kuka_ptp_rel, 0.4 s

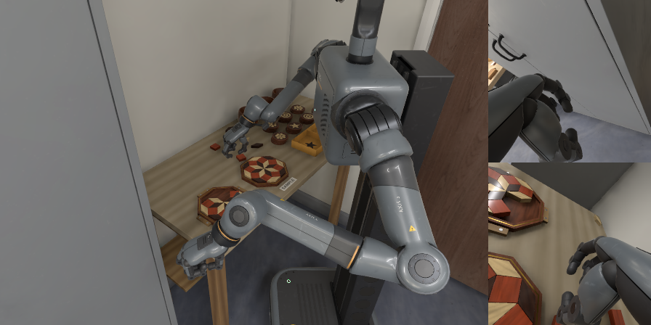R joints -21 77 -29 129 21 -30 39, 393 -282 54, 1 0 -100, 91 41 1, 15, tips 17 25 107, 26 68 109, 6 44 75, -13 40 66. L joints -21 53 0 135 26 -70 42, 446 363 172, 0 1 -100, -98 -18 -1, 13, tips 17 -26 108, 26 -67 109, 6 -44 74, -13 -40 67. Torso joints 752. Base. Camera 331 872 868, 2 -80 -59, -100 -1 -1

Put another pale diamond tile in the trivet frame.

R: PTP_REL {A1 -11.62, A2 -4.94, A3 11.61, A4 -1.65, A5 -5.29, A6 -2.75, A7 10.04}
R: GRIP(14.1)
L: GRIP(13.0)
